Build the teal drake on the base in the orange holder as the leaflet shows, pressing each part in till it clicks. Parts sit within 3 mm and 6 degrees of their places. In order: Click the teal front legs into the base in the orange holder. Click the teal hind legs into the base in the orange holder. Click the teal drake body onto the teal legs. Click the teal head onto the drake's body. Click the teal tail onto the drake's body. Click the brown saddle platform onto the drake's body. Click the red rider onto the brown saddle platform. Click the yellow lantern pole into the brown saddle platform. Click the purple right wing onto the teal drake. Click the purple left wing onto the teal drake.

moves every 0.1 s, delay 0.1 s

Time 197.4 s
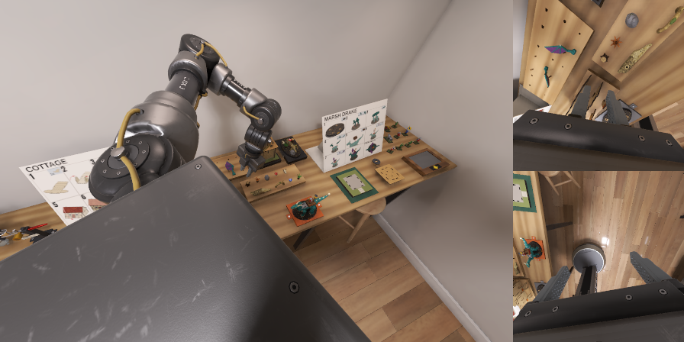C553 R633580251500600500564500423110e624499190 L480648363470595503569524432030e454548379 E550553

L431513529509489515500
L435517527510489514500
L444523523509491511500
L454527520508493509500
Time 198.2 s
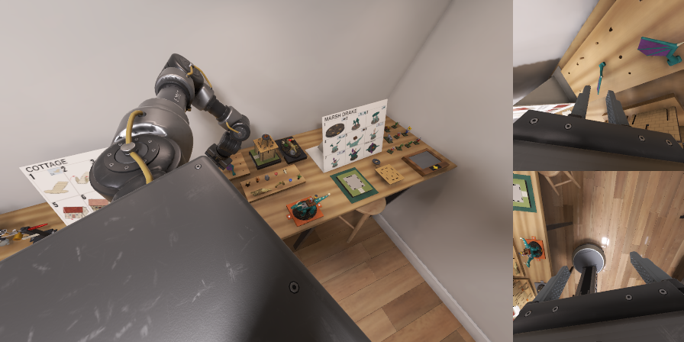C553 R633580251500600500564500423110e625499190 L443664379445583510571553455030e445559377 E550553

L500504500
hold
hold
hold
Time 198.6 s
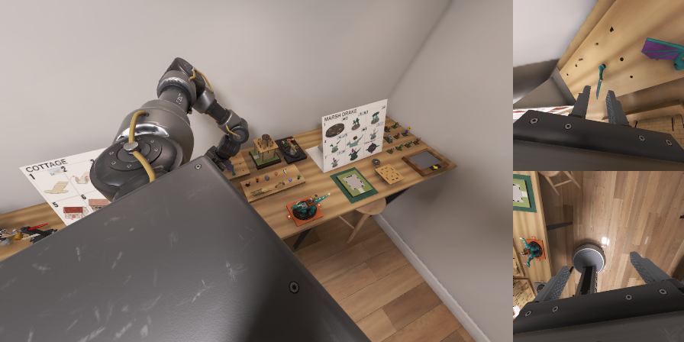C553 R633580251500600500564500423110e625499190 L441666380444582510572554455030e445560377 E550553

hold
L499501500501500500494
L498504500501501501500
L495509500501501502500
L492514501500501502500
L489518502500501502500
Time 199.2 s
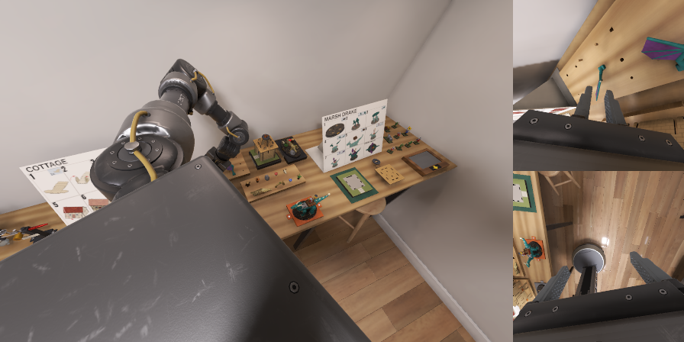C553 R633580251500600500564500423110e625499190 L441668380443582511571555455024e447562377 E550553

L487520503e495518496
L487519503501501501500
L487516502
L493510501e494509497
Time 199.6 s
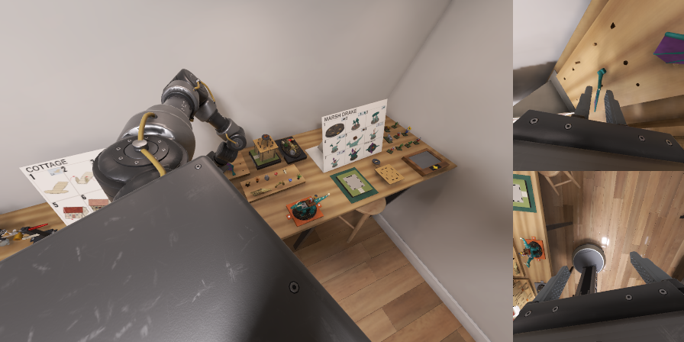C553 R633580251500600500564500423110e625499190 L435677381441580512569557455024e446569376 E550553

L496505500e492507497
hold
L499500500
L500500500
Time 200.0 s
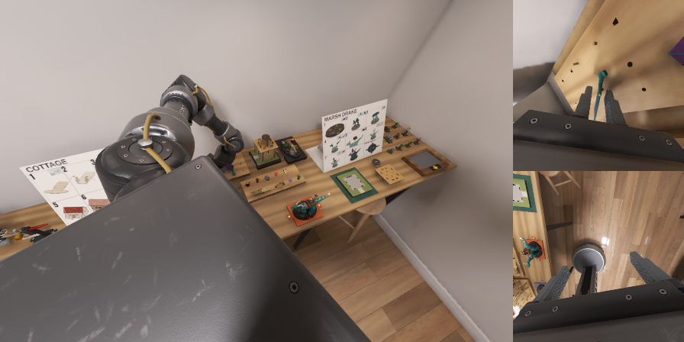C553 R633580251500600500564500423110e625499190 L434679381442580513569557455024e444571375 E550553

hold
hold
L500500500500500500476
hold
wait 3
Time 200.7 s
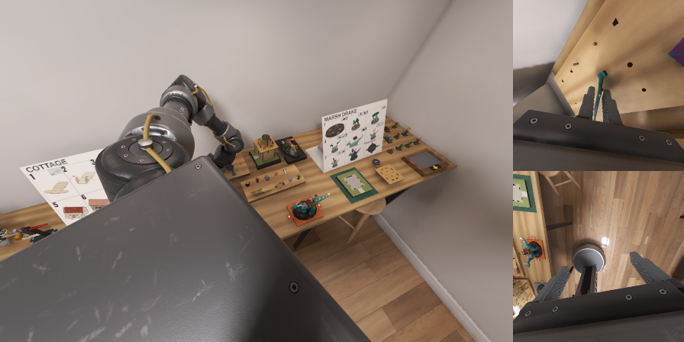C553 R633580251500600500564500423110e625499190 L434679381442580513569557455002e444571375 E550553

hold
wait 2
L500497500
L500493499
L501483499
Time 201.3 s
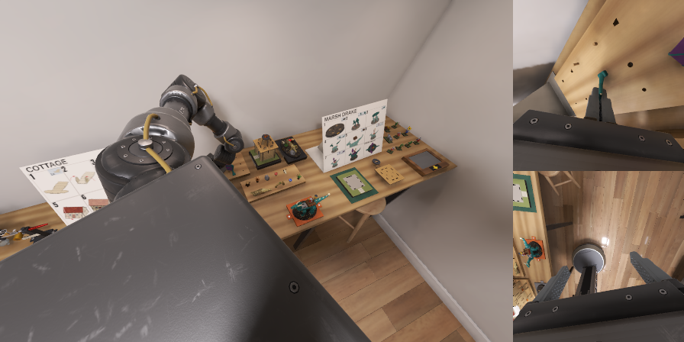C553 R633580251500600500564500423110e625499190 L434677381442580513569557455001e443570375 E550553

L502473499500499499500
L506461498502496498500
L513454496504492496500
L525453493508485491500e487469500
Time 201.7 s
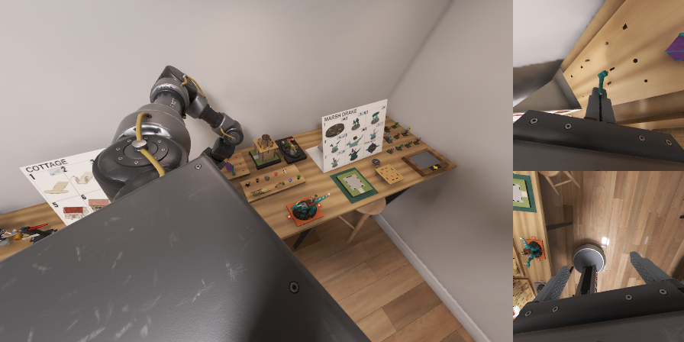C553 R633580251500600500564500423110e625499190 L435666380443581512571556458001e439565375 E550553

L534458491512477487500e495464502
L544467488514469484500e500471502
L551476486515463481500e499482501
L553485485514459480500e499491500
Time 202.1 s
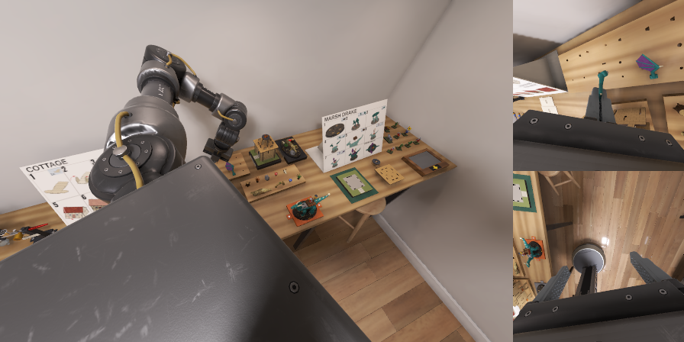C553 R633580251500600500564500423110e625499190 L450651377456589509589545494001e435552375 E550553

L554491485512457480500e502495501
L554495486509457481500e506496502
L554497486506457481500e507498501
L555497485504456481500e507498501
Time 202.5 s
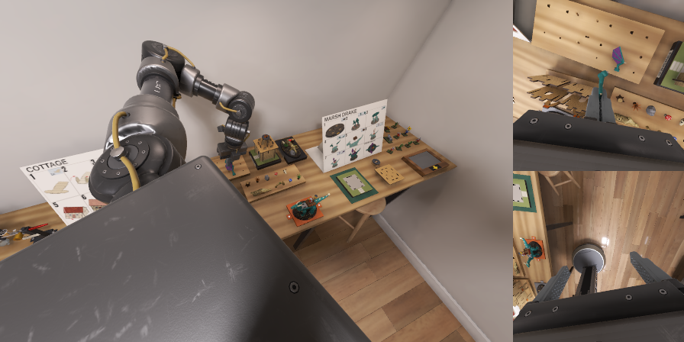C553 R633580251500600500564500423110e625499190 L474647370481598504580514558001e437549376 E550553

L555497485501455482500
L555496485499454482500
L554496485496455483500
L554496485493455483500
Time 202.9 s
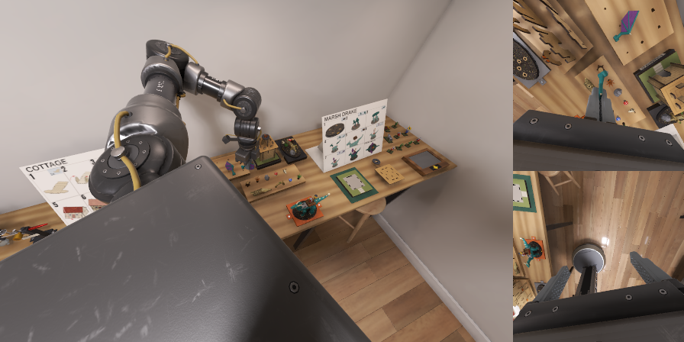C553 R633580251500600500564500423110e624499190 L496645364504600499532500595001e440550377 E550553

L554496485491456484500
L555496486488455485500e513506502
L555496485486456485500e514506502
L555498484483457486500
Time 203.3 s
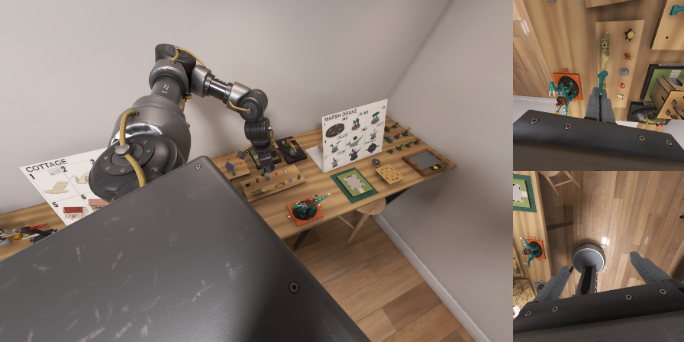C553 R633580251500600500564500423110e625499190 L518644358527596493473514595001e445552378 E550553

L554501483481459486500
L554508481480462487500
L551515479481467489500
L545524478485475492500e530529499
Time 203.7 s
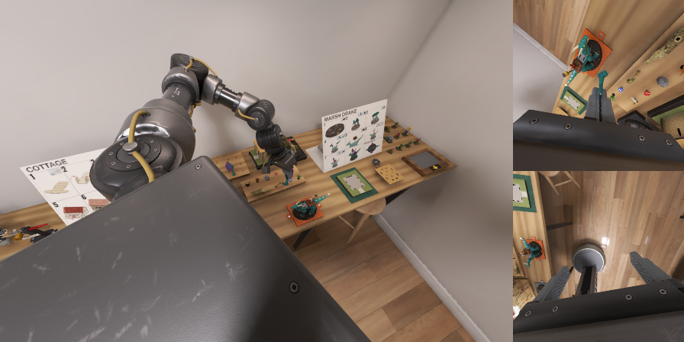C553 R633580251500600500564500423110e625499190 L539647350547587489435543563001e453560378 E550553

L537529478489482494500e530529497
L525532480493490497500
L516529485497495498500
L507522491
